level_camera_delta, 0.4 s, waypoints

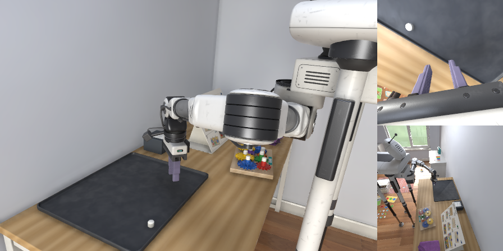R -26 420 751, 1 100 0, -33 0 95, 36. Base. Camera 553, 2 32 95, 100 -5 0

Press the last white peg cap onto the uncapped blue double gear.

R445538414499515501500
